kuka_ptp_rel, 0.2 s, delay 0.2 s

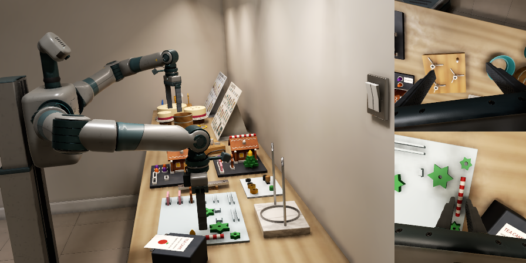R joints 114 75 -124 89 -84 79 17, 538 -614 63, 0 0 -100, -10 -100 0, 27. L joints 115 65 -101 101 -78 99 -129, 553 449 226, 0 0 -100, -28 96 0, 128. Torso joints 608. Base. Camera 411 -1873 643, 10 97 -23, 99 -13 -8

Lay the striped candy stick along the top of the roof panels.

R: PTP_REL {A1 -1.51, A2 -0.09, A3 -0.21, A4 -0.22, A5 -0.21, A6 -1.66, A7 -0.10}
